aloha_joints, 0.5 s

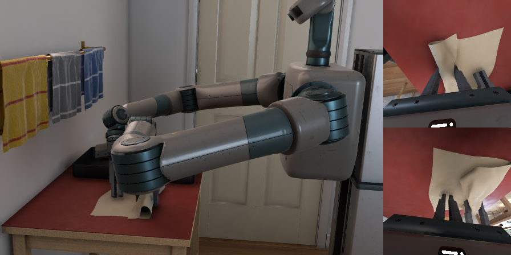R joints 77 29 -87 85 109 -65 -39, 627 -21 20, -17 55 -82, -98 0 20, 10. L joints 78 31 -89 114 81 -69 -7, 522 16 20, 0 -34 -94, 100 0 0, 42. Torso joints 617. Base. Camera 272 1220 539, 10 -97 -23, -99 -11 3
[1.368, 0.548, -1.558, 1.998, 1.413, -1.212, -0.127, 0.32, 1.349, 0.511, -1.526, 1.478, 1.899, -1.133, -0.674, 0.08, 0.617, 0.000, 0.000, 0.000]

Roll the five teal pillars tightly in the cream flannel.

[1.368, 0.548, -1.558, 1.997, 1.413, -1.212, -0.128, 0.32, 1.349, 0.510, -1.527, 1.477, 1.897, -1.132, -0.674, 0.08, 0.617, 0.000, 0.000, 0.000]
